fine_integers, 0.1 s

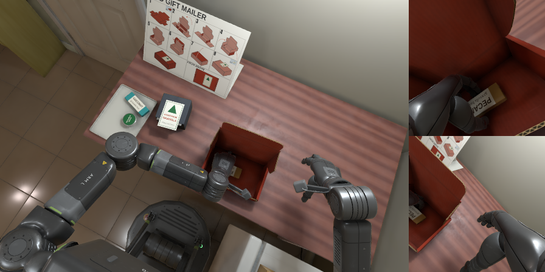R 488 -342 1126, -17 -1 -99, 96 22 -17, 96, tips 15 -12 123, 21 105 124, 4 106 126, -13 107 121, -28 104 102. L 455 -114 910, 0 0 -100, -100 -6 0, 54, tips 15 -12 125, 24 -81 126, 6 -81 125, -10 -41 66, -21 -39 60. Base. Camera 273 -99 1870, 26 12 -96, 44 -90 1
48777,-34203,112622,-18736,-23533,1742,9600,1518,-1223,12297,2099,10548,12374,366,10579,12578,-1265,10691,12143,-2822,10418,10234,45542,-11361,91004,-22815,21586,19,5397,1548,-1233,12460,2409,-8149,12566,623,-8112,12543,-1009,-4050,6585,-2144,-3877,5954,0,0,0

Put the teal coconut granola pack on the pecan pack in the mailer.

48761,-34208,112629,-18745,-23541,1757,9600,1470,-1187,12335,2094,10546,12376,370,10597,12576,-1259,10665,12121,-2804,10397,10219,45506,-11344,91795,-22816,21584,18,5413,1559,-1260,12460,2406,-8198,12566,619,-8124,12542,-1012,-4055,6598,-2111,-3879,5958,-2,-3,-3
